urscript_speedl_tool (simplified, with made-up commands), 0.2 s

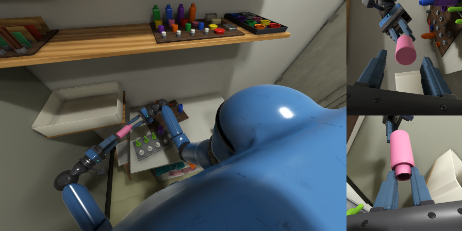R -248 578 373, -81 21 -54, -48 -76 43, 24. L -312 558 266, 53 13 84, -27 96 2, 57. Base. Head -38 52. Camera 1638, 0 79 61, 100 0 0

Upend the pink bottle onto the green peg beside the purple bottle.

right: speedl(in_tool([0.003, 0.000, -0.002, -0.01, 0.01, 0.04]), a=5)
right: rq_move(210)
left: speedl(in_tool([0.000, 0.000, 0.000, 0.00, 0.00, 0.00]), a=5)
left: rq_move(99)
set_base([0.000, 0.000, 0.00])
set_head([0.00, 0.00])
